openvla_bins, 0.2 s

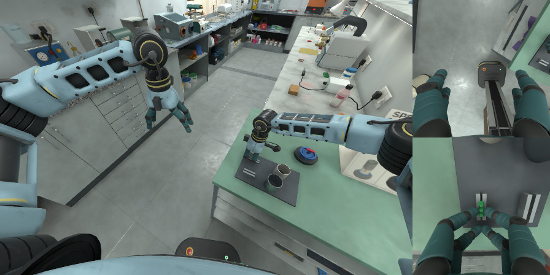R 207 88 647, 0 66 76, -49 66 -57, 6, tips 19 -11 130, 19 12 130, -19 7 131, -19 -6 131. L -121 -47 461, 0 65 76, 99 9 -8, 112, tips 19 66 131, 19 -66 131, -19 -66 131, -19 66 131. Base. Camera 577, 0 -65 -76

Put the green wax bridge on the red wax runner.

128 128 128 128 128 128 0 128 128 128 128 128 128 128 128 128 128 128 128 128 128 128 128 128 128 255 128 128 128 128 128 128 128 128 128 128 128 128 128 128 128
